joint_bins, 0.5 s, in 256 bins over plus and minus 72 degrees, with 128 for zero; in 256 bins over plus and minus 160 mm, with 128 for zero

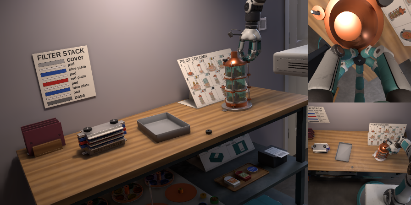R joints 10 16 121 12 41 75, 514 -42 253, 7 12 -99, -6 -99 -13, 21, tips 0 -18 145, 16 -5 145, 12 14 145, -11 15 145, -17 -6 146. Torso joints 797. Base. Camera -537 1117 515, 84 -46 -28, -51 -85 -12

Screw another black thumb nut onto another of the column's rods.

128 128 128 128 128 225 8 128 129 127 127 128 128 127 128 129 128 128 128 129 130 128 128 128 128 128
